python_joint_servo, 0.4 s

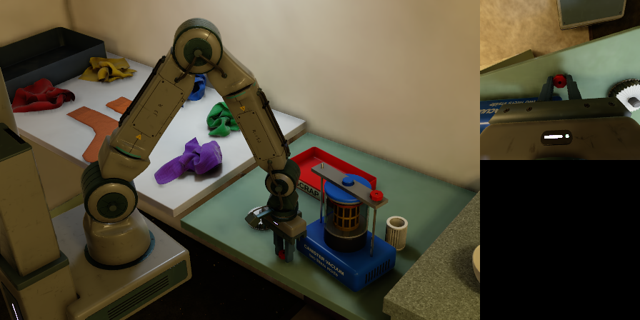R joints 24 31 -16 128 21 23 -53, 369 -243 794, 0 0 -100, 7 100 0, 25. Torso joints 470. Base. Camera -426 -1059 1792, 54 65 -54, 75 -66 -5
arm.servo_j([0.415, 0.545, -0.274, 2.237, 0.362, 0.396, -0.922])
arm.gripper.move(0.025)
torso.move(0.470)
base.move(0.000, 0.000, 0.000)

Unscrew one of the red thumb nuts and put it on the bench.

arm.servo_j([0.416, 0.544, -0.274, 2.236, 0.362, 0.397, -0.922])
arm.gripper.move(0.037)
